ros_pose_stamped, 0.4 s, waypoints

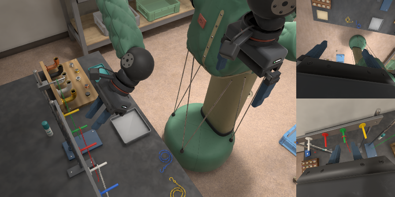R 780 306 1222, 71 4 -70, 6 -100 0, 34. L 485 498 1422, 0 0 -100, 0 -100 0, 110. Camera 833 746 1827, -29 -56 -77, -89 45 1
right_pose: {position: {x: 0.7802, y: 0.3062, z: 1.2217}, orientation: {x: -0.922, y: -0.028, z: -0.385, w: 0.012}}
right_gripper: {position: 0.0338}
left_pose: {position: {x: 0.4848, y: 0.4978, z: 1.4218}, orientation: {x: 1.000, y: 0.001, z: -0.001, w: 0.001}}
left_gripper: {position: 0.1100}

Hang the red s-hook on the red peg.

right_pose: {position: {x: 0.8209, y: 0.3087, z: 1.2143}, orientation: {x: -0.923, y: -0.028, z: -0.383, w: 0.009}}
left_pose: {position: {x: 0.4852, y: 0.4980, z: 1.4215}, orientation: {x: 1.000, y: 0.001, z: 0.000, w: 0.000}}
